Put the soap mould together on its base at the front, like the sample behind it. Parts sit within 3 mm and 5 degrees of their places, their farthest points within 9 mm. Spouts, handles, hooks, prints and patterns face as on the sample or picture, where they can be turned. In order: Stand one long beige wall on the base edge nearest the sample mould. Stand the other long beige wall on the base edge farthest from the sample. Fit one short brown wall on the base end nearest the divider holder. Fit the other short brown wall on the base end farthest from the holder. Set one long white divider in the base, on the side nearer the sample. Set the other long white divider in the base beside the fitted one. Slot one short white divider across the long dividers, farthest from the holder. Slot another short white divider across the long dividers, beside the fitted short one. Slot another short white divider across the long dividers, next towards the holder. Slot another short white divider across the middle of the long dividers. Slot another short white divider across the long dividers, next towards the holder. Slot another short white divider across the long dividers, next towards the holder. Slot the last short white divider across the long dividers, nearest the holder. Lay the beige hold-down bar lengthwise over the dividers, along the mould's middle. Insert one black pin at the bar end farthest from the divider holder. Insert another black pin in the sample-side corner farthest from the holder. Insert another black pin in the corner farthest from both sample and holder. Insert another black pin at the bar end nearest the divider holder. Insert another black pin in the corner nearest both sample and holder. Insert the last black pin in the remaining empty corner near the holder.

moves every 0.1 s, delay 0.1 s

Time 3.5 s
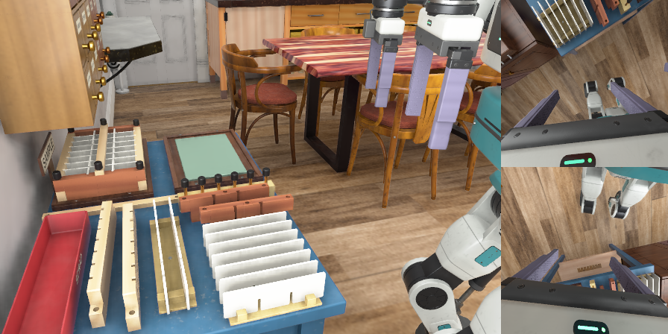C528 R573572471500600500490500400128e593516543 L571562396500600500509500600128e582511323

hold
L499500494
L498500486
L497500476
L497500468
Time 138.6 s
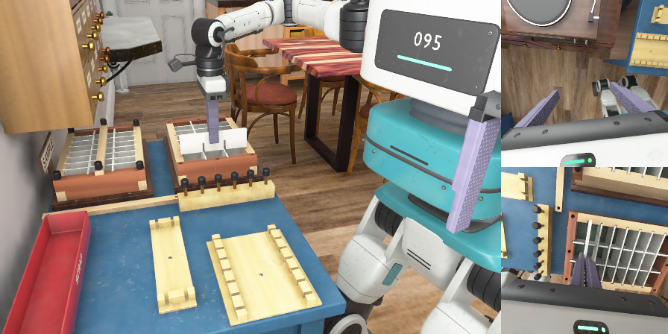C528 R477606481500600500471500596003e527531536 L563562315500600500451500587128e627520284

R500509500
R500514500
R500518500
R500521500
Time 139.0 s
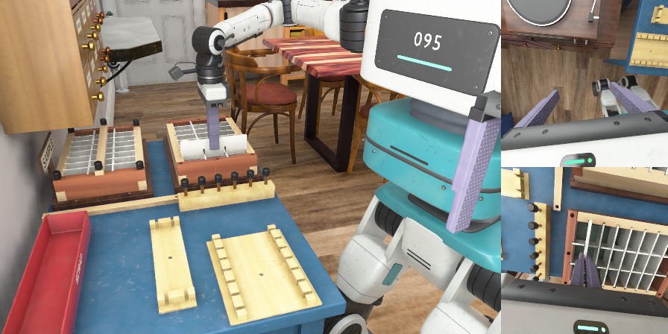C528 R477611481500600500471500596003e526531535 L563562315500600500451500587128e627520284

R500522500
R500518500
R500512500
hold
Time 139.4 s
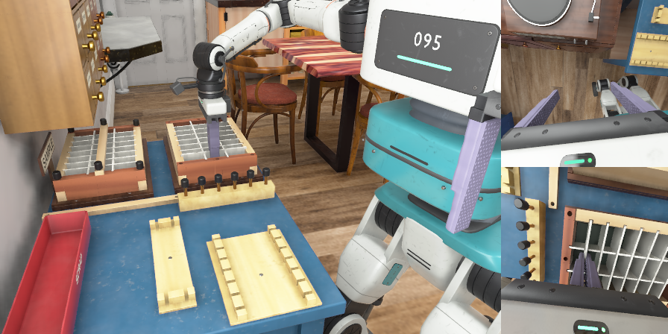C528 R477620481500600500471500596003e524531535 L563562315500600500451500587128e627520284

R500501500
hold
hold
R500501500500500500515
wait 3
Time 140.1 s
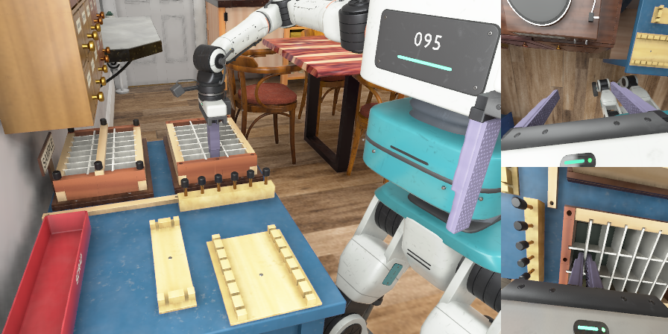C528 R477620481500600500471500596017e524531534 L563562315500600500451500587128e627520284

hold
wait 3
R500489500
R499478499500499500500
R496468497500493500500
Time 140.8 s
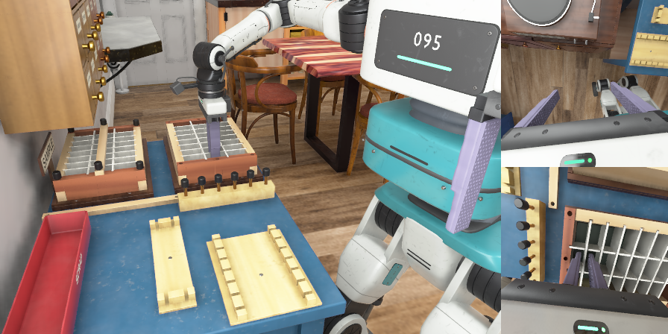C528 R476617481500600500471500596018e525531535 L563562315500600500451500587128e627520284

R493464494500485499512
R488473491501475498500
R484488487502467497500
R482497485502464497500
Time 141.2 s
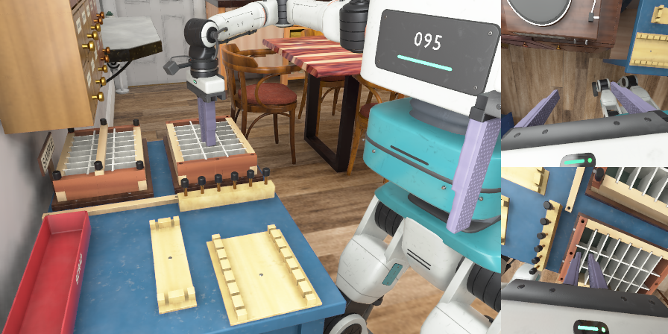C528 R473605478502600501445500584028e523531534 L563562315500600500451500587128e627520284

R482500486502463498500e474500484
R482500487502463499500e476498485
R482500486502463499500e478498484 Le501498501
R481501486503463499500
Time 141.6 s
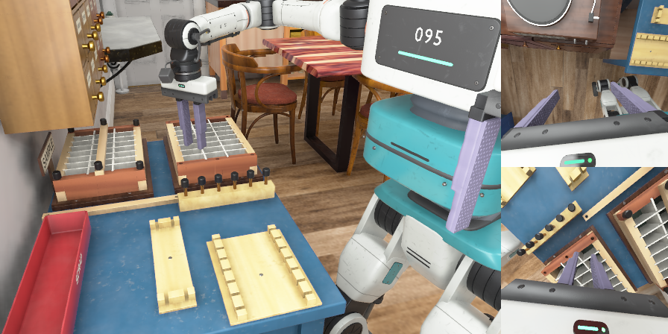C528 R465605471503600506409500542030e511531526 L563562315500600500451500587128e627518284

R481499486503463500500
R482500486503463500500
R481500486503463501500
R480500486502463501500
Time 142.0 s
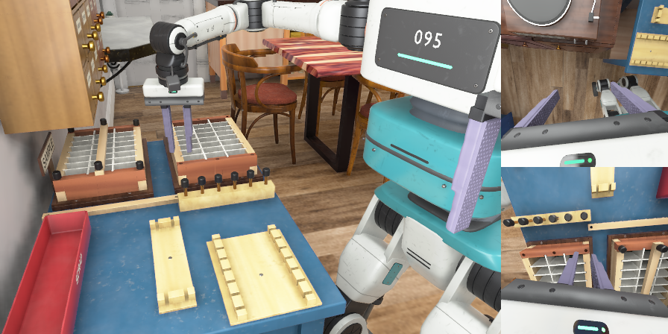C528 R457605465499599511401500488030e503532519 L563562315500600500451500587128e627519284

R480500485502463501500
R480500485503463502500
R480500485503463502500
R480500484502463502500
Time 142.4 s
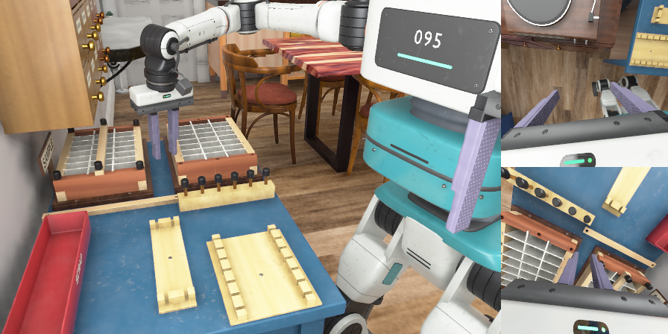C528 R448605458490599512423500437030e497532513 L563562315500600500451500587128e627519284

R480500484501463502500
R481500484501463503500e495497494
R480500484501462503500
R480501483501462503500
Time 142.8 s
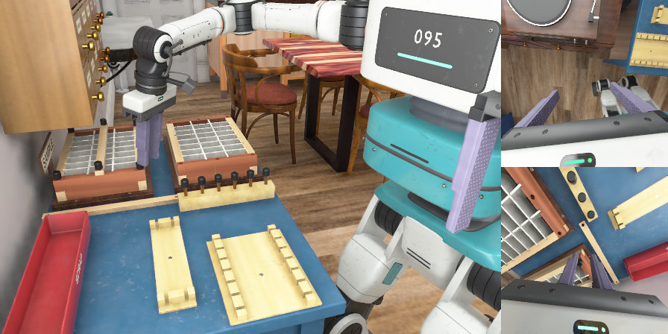C528 R440605451482598506468500405030e495532509 L563562315500600500451500587128e627518284

R481505483500464503500
R484517485500467503500
R487530488500473503500
R492535493500484502500
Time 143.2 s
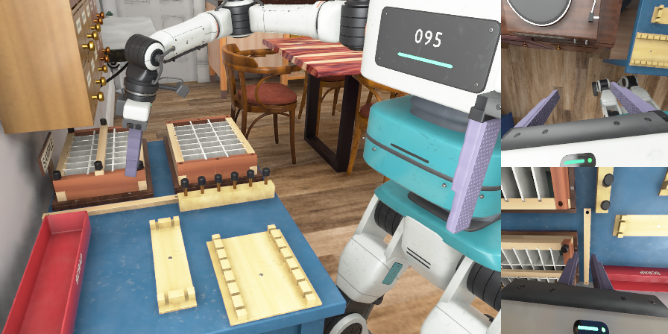C528 R432610444477597496519500402030e493533506 L563562315500600500451500587128e627518284

R497532497
R500524499
R500515501
R500507501
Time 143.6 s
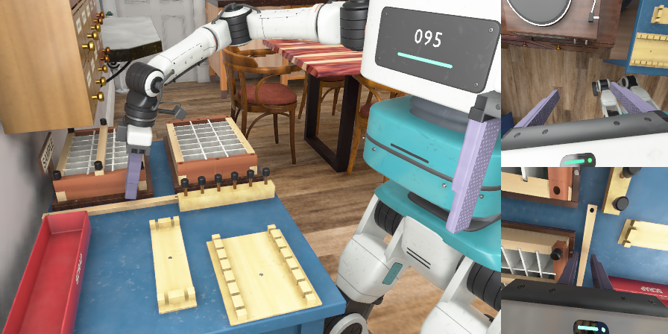C528 R431622442477597494528500404030e492537504 L563562315500600500451500587128e627518284

hold
hold
R501508499
R501516499
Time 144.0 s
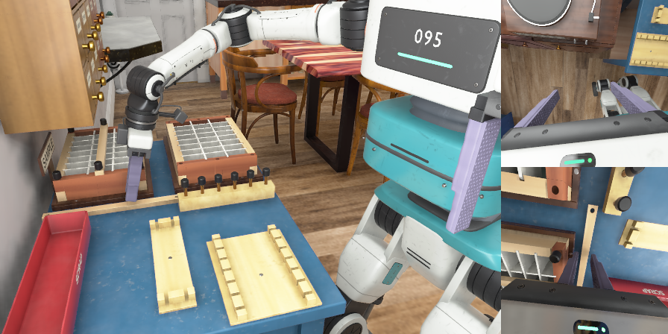C528 R431623442476597493528500404030e492538504 L563562315500600500451500587128e627518284

R501517500
R500511500499499500500
R500506500
R500502500500500500500
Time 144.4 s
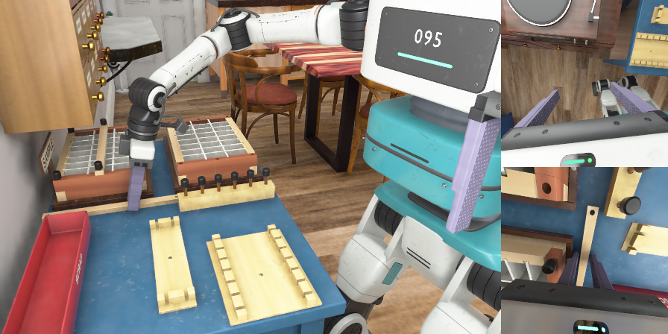C528 R431630442477597493529500404030e491540503 L563562315500600500451500587128e627518284

hold
R499499500500500500479
hold
R500500500
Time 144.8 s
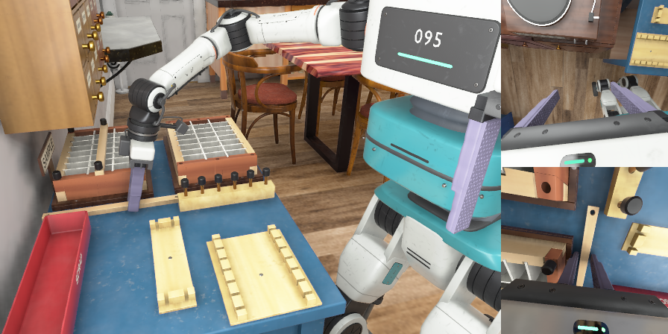C528 R431630442477597493529500404028e491540503 L563562315500600500451500587128e627518284

hold
hold
hold
R500492500
R500482500e500491502
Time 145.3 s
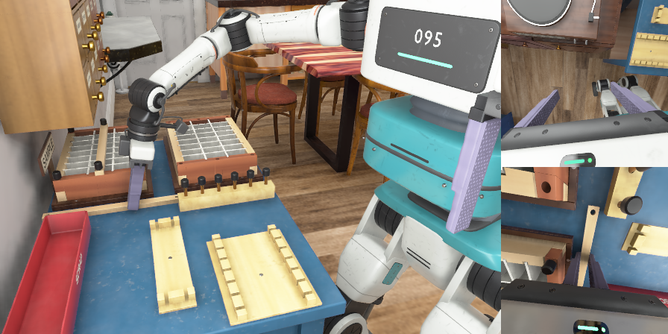C528 R431630442477597493529500404019e491540503 L563562315500600500451500587128e627518284

R499468500 Le499504499
R500457500
R502450501500502500500
R505450506500506500500
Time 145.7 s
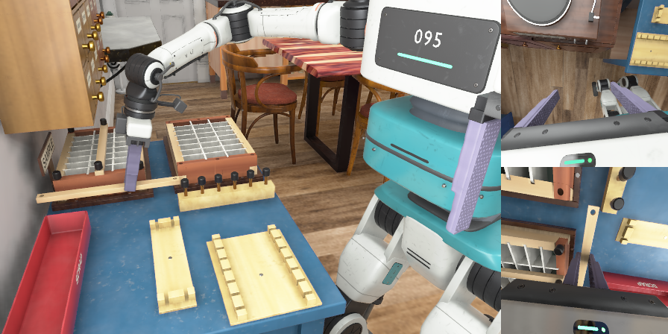C528 R431614442477597493528500404019e492536505 L563562315500600500451500587128e627519284

R515463521500517500500
R526478535500529499500
R532491543500536499500
R535498545501538499500
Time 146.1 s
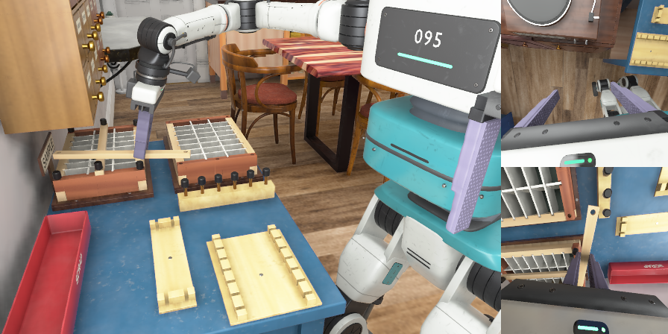C528 R439600453476597500497499400019e498531513 L563562315500600500451500587128e627519284

R536501545501538500500
R536501545500538500500
R536501545500539499500
R536502544500539499500
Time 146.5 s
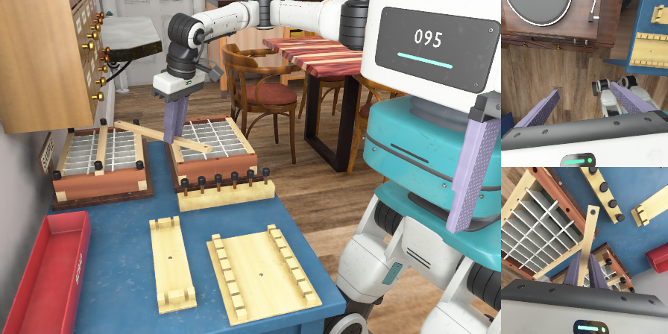C528 R454600473479597513443499418019e509531525 L563562315500600500451500587128e627519284

R536505543500537499500
R534509541500535499500
R527515532500528499500e522501512
R519521521501519500500e515503507 Le499501500
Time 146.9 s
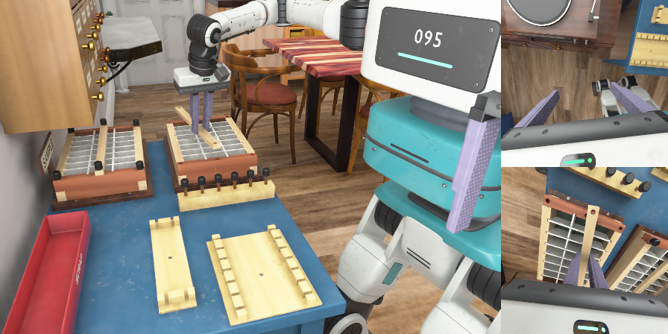C528 R468603492490597522409500459019e522531533 L563562315500600500451500587128e627519284

R510519511501510500500
R503513504500504500500
R501508501
hold
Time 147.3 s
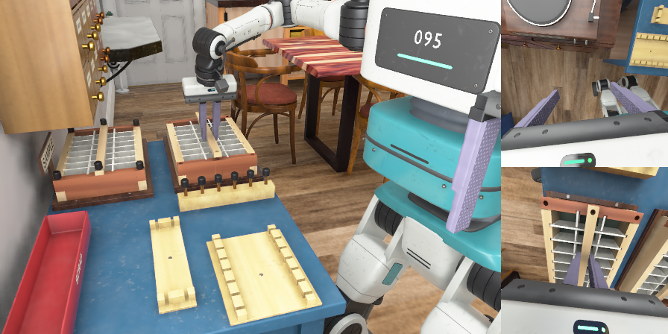C528 R472610496493597523404500472019e526531535 L563562315500600500451500587128e627520284

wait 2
R500501500
R499503500
R499504500
R500503500500499500500
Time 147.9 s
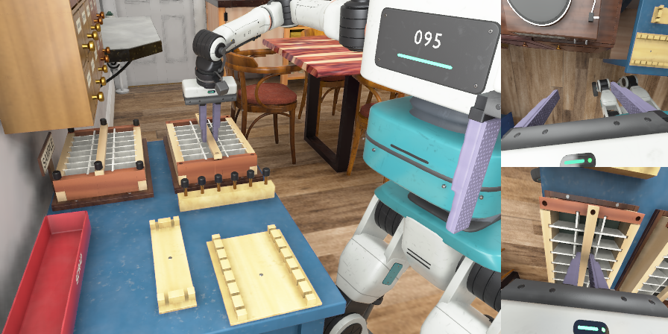C528 R472611496493597523404500472019e526531535 L563562315500600500451500587128e627520284

R500502500
hold
hold
R500500500500500500511
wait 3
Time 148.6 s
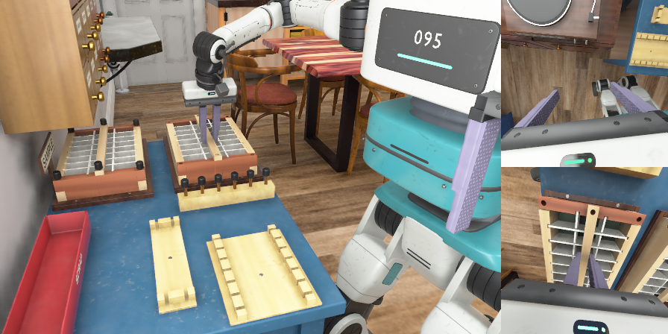C528 R472612496493597523404500471019e526531535 L563562315500600500451500587128e627520284

hold
hold
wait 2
R500491498500501500500
R501481495499505500500
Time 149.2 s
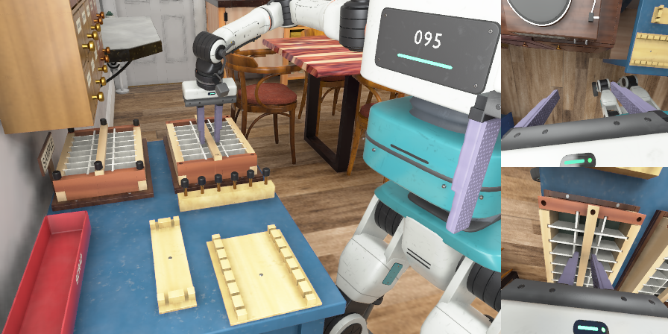C528 R472612496493597523404500471030e526531535 L563562315500600500451500587128e627520284

R504479483498517500500
R507484470496528499500
R508491463495534500500
R508497461494536501500
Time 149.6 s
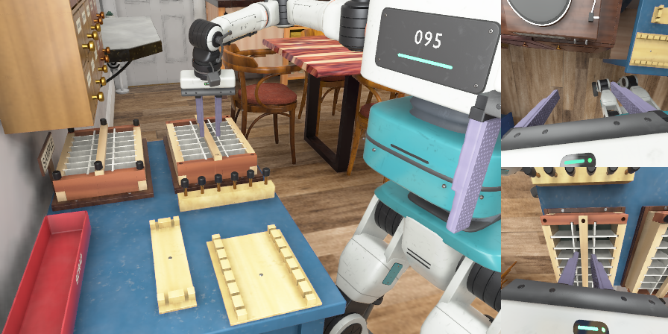C528 R474604489499598521400500494030e522531533 L563562315500600500451500587128e627520284

R508500461494537501500
R507500461494537502500
R507500461495537503500
R507501461495537503500
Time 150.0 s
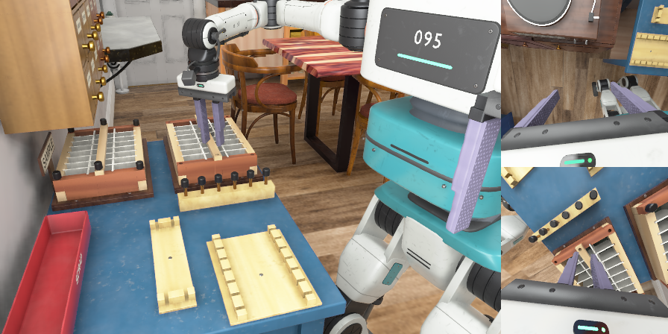C528 R477603472505599511412500547030e513532528 L563562315500600500451500587128e626520284

R506501462496536504500e486498490
R505502464496535505500e485497489
R504505469497530504500e486499489
R503508475498524503500e487501491
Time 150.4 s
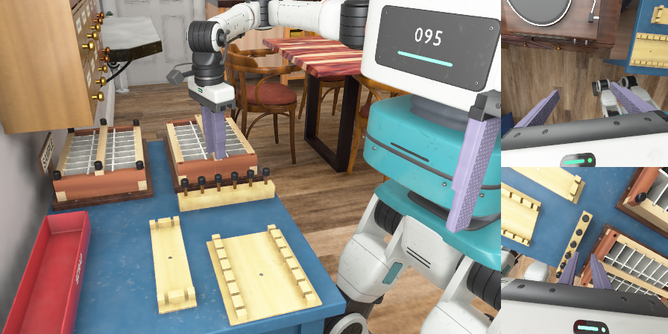C528 R481604455503600502448499586030e507531523 L563562315500600500451500587128e627519284

R502509484499515502500
R501509493499507501500
R501506498499503501500
hold
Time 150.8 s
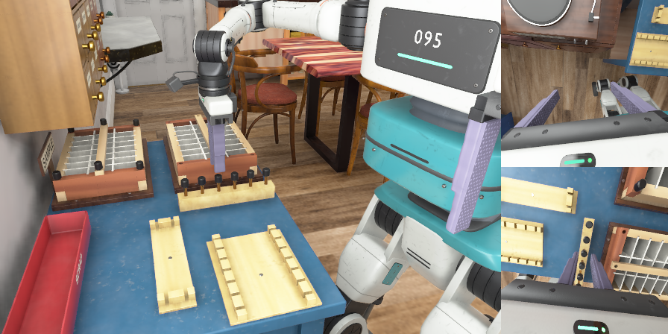C528 R482607448500600500471500596030e503532519 L563562315500600500451500587128e627520284

R500500500500500500500
hold
R499501500
R499510501
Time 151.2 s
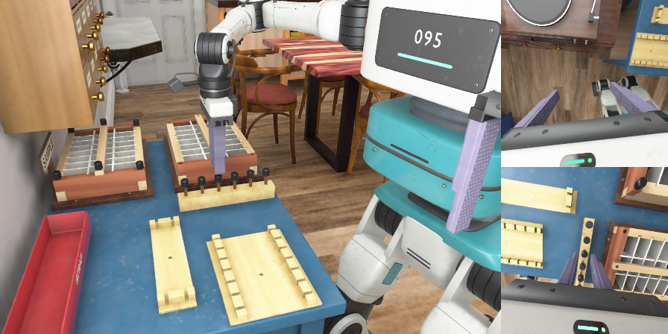C528 R482608448500600500472500596030e503532519 L563562315500600500451500587128e627519284

R500518501
R500519500
R500514500
R500507500
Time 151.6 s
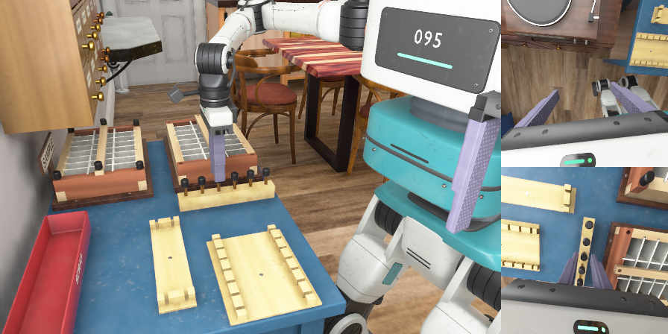C528 R482614448500600500472500596030e503533519 L563562315500600500451500587128e627520284

R500502500
hold
R500500500500500500478
hold
hold
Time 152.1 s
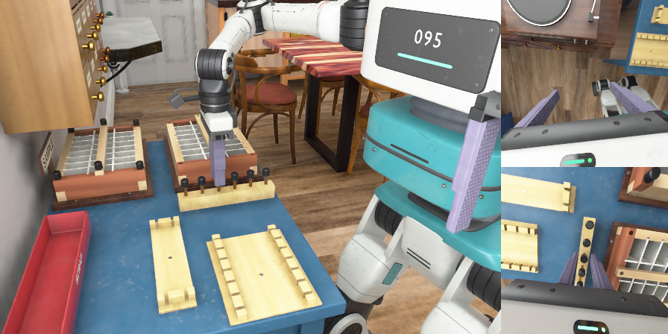C528 R482616448500600500472500596030e503534519 L563562315500600500451500587128e627520284

hold
hold
hold
R500492500
R500482500
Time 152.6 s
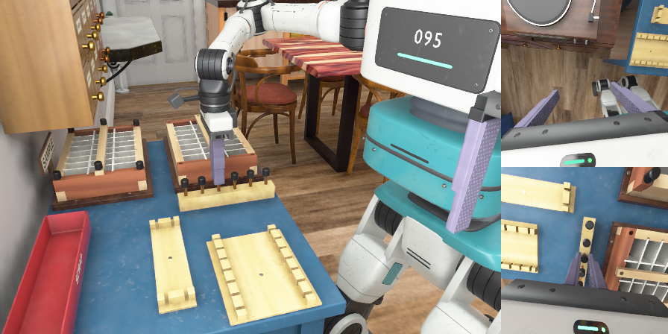C528 R482616448500600500472500596017e503534519 L563562315500600500451500587128e627520284

R500468500
R500458501
R499453507
R497455516
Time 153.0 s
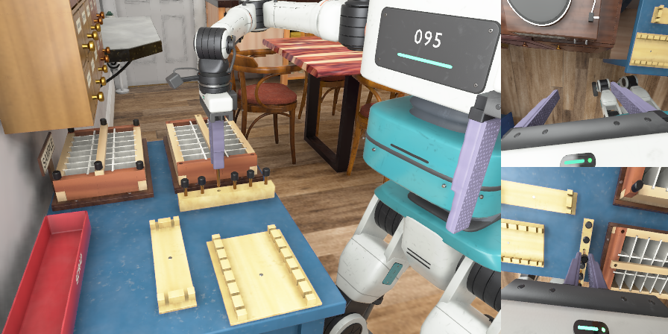C528 R482603448499600500472500596017e504531520 L563562315500600500451500587128e627519284

R493470531
R489486546
R488496553
R488499554
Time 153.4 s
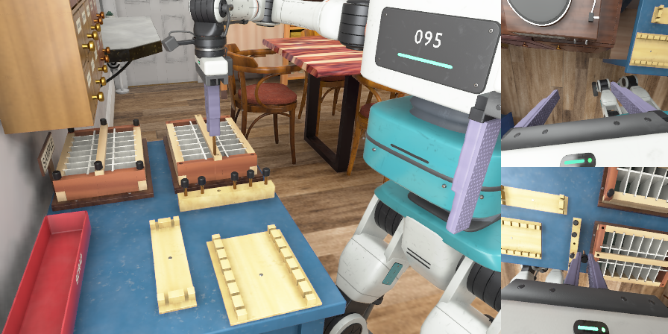C528 R478589461500600499472501596017e513530528 L563562315500600500451500587128e627520284

R488501553
R488501553e528505513
R488500553e524506510 Le499501500
R488499553e520504507
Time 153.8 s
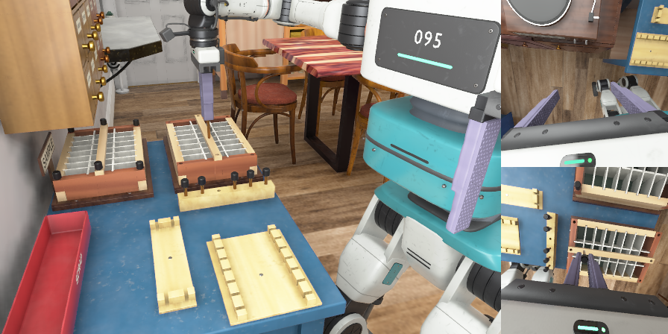C528 R473589484500600499472501596017e527531536 L563562315500600500451500587128e627520284

R488500553e517501506
R488501554e513502504
R488500554e510501503
R488500553e504501501
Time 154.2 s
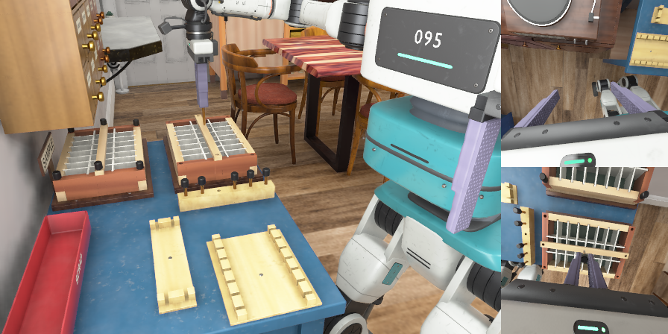C528 R467589507500600499472501596017e534533539 L563562315500600500451500587128e627520284

R488501552e500501500
R488503550
R490505543
R492508534
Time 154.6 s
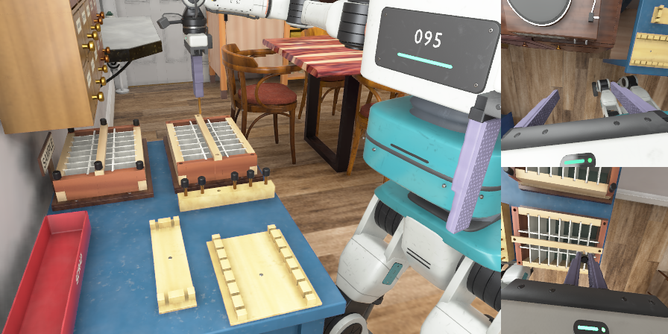C528 R461590530500600499472501596017e535533539 L563562315500600500451500587128e627520284

R494510521
R497510509
R499506502
R500502500
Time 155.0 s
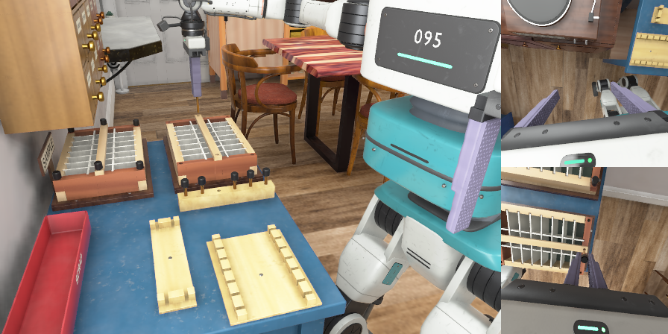C528 R459594540500600500472500596017e534532538 L563562315500600500451500587128e627520284

hold
hold
R499502499
R499505499
R499507499
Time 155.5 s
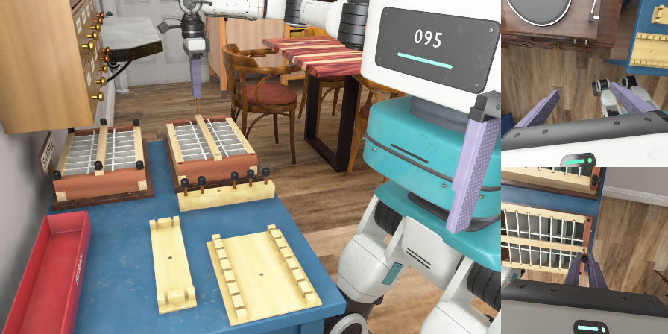C528 R459595540500600500472500596017e534532538 L563562315500600500451500587128e627520284

R500509500
R500514500
R500518500
R500521500
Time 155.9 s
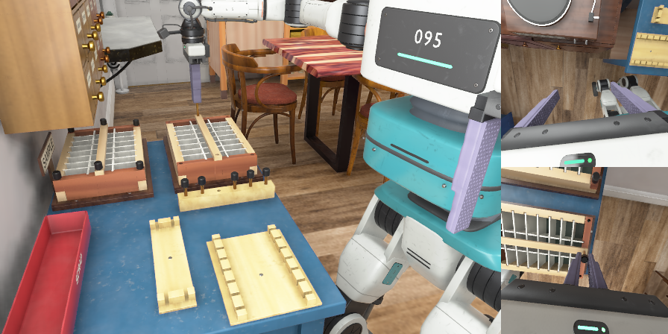C528 R459599540500600500472500596017e534532538 L563562315500600500451500587128e627520284

R500522500
R500518500
R500512500
hold
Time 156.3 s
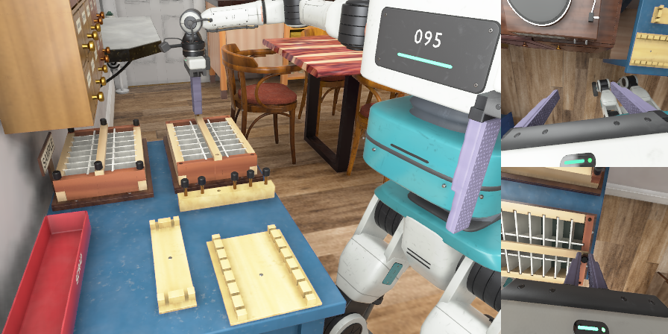C528 R459608540500600500472500596017e533532538 L563562315500600500451500587128e627520284

R500501500
hold
hold
R500501500500500500514
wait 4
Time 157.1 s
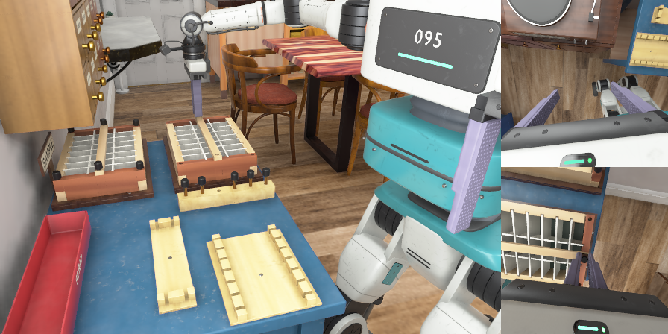C528 R458609540500600500472500596025e533532538 L563562315500600500451500587128e627520284

hold
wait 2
R500489500e502503500
R500477497e503503501
R500471484e503500501
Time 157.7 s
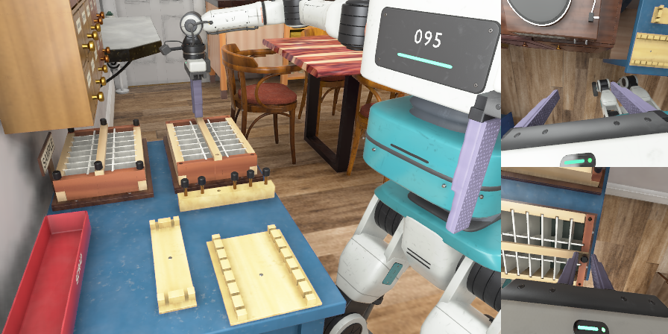C528 R458608540500600500472500596031e533532538 L563562315500600500451500587128e627520284

R501472468
R501482455
R501493448
R501499445
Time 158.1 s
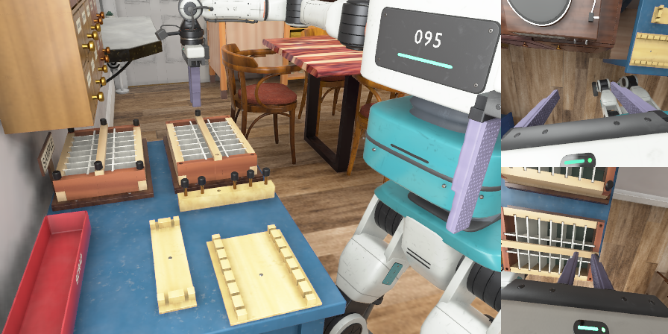C528 R459597527499600500472500596031e534532538 L563562315500600500451500587128e626520284

R501500444
R501500444
R502500444
R502500444
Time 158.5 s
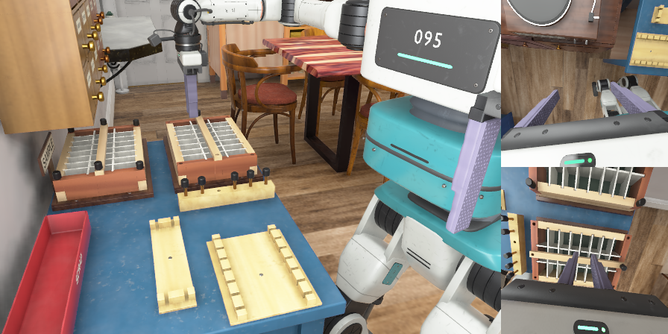C528 R460597503500600501472499596031e528531536 L563562315500600500451500587128e626520284

R501500444
R501500444
R501500444
R501500445e468496478 Le500501500
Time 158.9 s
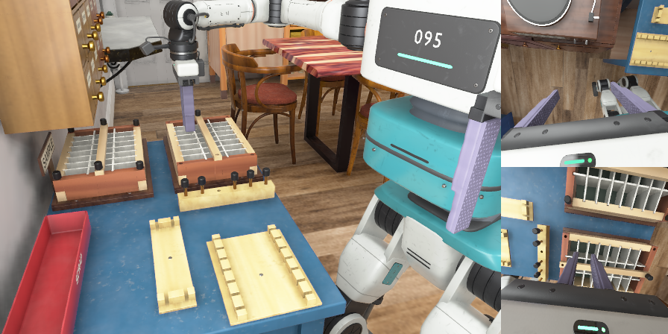C528 R461597479500600501472499596031e516531530 L563562315500600500451500587128e626520284

R502501445
R501504446
R501510449
R500518461
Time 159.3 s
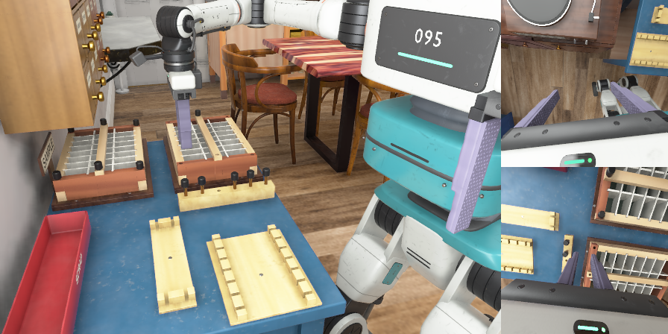C528 R463597455500600501472499596031e502529518 L563562315500600500451500587128e626520283

R501524474
R501522488
R500515496
R499507500
